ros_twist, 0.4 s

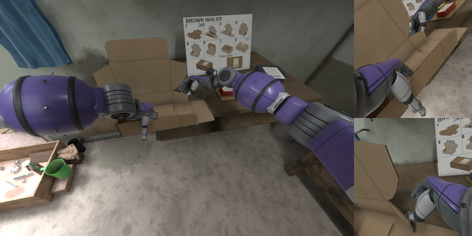R 680 -141 859, 0 72 -69, 100 0 0, 42, tips 15 19 124, 21 75 125, 4 76 125, -12 76 122. L 523 29 840, -6 2 -100, -94 33 6, 96, tips 15 9 124, 21 -102 126, 4 -102 125, -12 -103 122. Base. Camera 180 -15 1245, 66 -13 -74, -19 -98 0

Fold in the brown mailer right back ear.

right_twist: {linear: {x: -0.058, y: 0.064, z: 0.010}, angular: {x: 0.34, y: 0.00, z: 0.03}}
right_gripper: {position: 0.043}
right_thumb: {thumb_x: 0.000, thumb_y: 0.000, thumb_z: 0.000}
right_index: {index_x: 0.000, index_y: 0.000, index_z: 0.000}
right_middle: {middle_x: 0.000, middle_y: 0.000, middle_z: 0.000}
right_ring: {ring_x: 0.000, ring_y: 0.000, ring_z: 0.000}
left_twist: {linear: {x: 0.000, y: 0.000, z: 0.000}, angular: {x: 0.00, y: 0.00, z: 0.00}}
left_gripper: {position: 0.096}
left_thumb: {thumb_x: 0.000, thumb_y: 0.000, thumb_z: 0.000}
left_index: {index_x: 0.000, index_y: 0.000, index_z: 0.000}
left_middle: {middle_x: 0.000, middle_y: -0.003, middle_z: 0.000}
left_ring: {ring_x: 0.000, ring_y: 0.000, ring_z: 0.000}
cmd_vel: {linear: {x: 0.000, y: 0.000}, angular: {z: 0.000}}
